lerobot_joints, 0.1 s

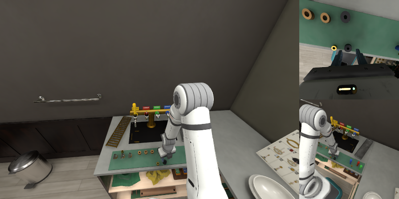R joints -16 32 135 -1 12 -11, 410 97 64, 0 0 -100, 47 -88 1, 42. Torso joints 552. Base. Camera 13 162 806, 84 11 -53, 13 -99 0
{"j1.pos": -15.8, "j2.pos": 32.2, "j3.pos": 135.3, "j4.pos": -1.4, "j5.pos": 12.4, "j6.pos": -10.9, "grip.pos": 39, "t1.pos": 552.4, "forward.pos": 0.0, "left.pos": 0.0, "turn_left.pos": 0.0}

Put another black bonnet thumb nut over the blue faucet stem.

{"j1.pos": -15.8, "j2.pos": 32.7, "j3.pos": 135.1, "j4.pos": -1.4, "j5.pos": 12.1, "j6.pos": -10.7, "grip.pos": 39, "t1.pos": 552.3, "forward.pos": 0.1, "left.pos": 0.0, "turn_left.pos": 0.0}
